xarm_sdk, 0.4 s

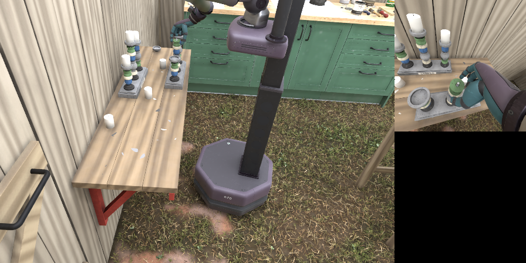R 450 -69 1014, 12 39 -92, 96 -29 0, 37, tips 15 11 124, 15 82 126, 7 44 68, -10 42 59, -22 41 54. Base. Camera -2 1367 1625, 16 -75 -64, -97 -25 6
arm.set_servo_cartesian([449.7, -69.0, 1013.7, -180.0, -23.8, 73.2])
arm.set_gripper_position(328)
arm.move_thumb(15.3, 10.7, 124.5)
arm.move_index(14.7, 81.9, 125.9)
arm.move_middle(6.7, 43.7, 67.9)
arm.move_ring(-9.8, 41.7, 58.8)
arm.move_little(-21.9, 40.5, 53.6)
base.move(0.0, 0.0, 0.0)

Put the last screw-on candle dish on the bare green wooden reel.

arm.set_servo_cartesian([447.4, -88.4, 1028.4, -180.0, -23.4, 69.6])
arm.set_gripper_position(403)
arm.move_thumb(15.3, 3.3, 124.5)
arm.move_index(15.4, 89.9, 125.9)
arm.move_middle(6.7, 43.8, 73.3)
arm.move_ring(-9.8, 40.7, 64.2)
arm.move_little(-21.5, 39.7, 58.2)
base.move(0.2, 0.0, 0.0)
